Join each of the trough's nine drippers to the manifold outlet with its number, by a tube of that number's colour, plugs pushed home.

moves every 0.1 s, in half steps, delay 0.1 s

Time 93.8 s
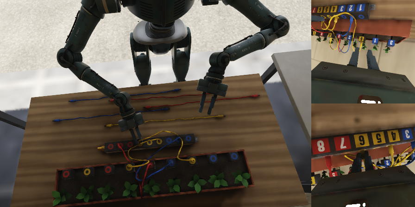C566 R472708295532550420593500537011e396661382 L541673317474549417595500470024e620648401

R502496498500500500500
R502494498
hold
hold
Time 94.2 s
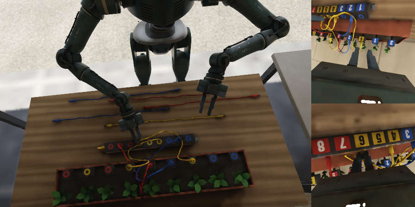C566 R472708295532551420593500537011e396660381 L541673316474550417595500470024e620648401

R502498498498500498513
hold
R500504502
R498504504
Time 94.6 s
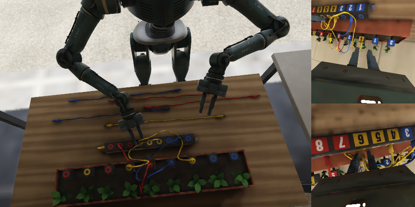C566 R473708295533550420593499537024e396660381 L541673316474550417595500470024e620648401

R493494513
R488482525
R485474537
R482470543
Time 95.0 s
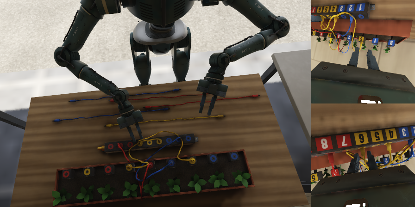C566 R471705299533550420593499537024e393659383 L541673316474550417595500470024e620648401

R485472539
R489478531
R495488516
R498496504
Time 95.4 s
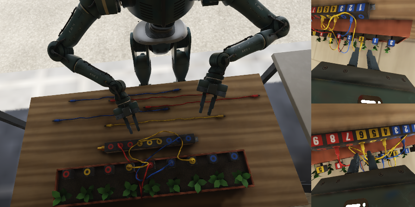C566 R468699307533550420593499537024e387656388 L541673316474550417595500470024e620648401

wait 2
B500499500
B500496500
B500489500
B500482499
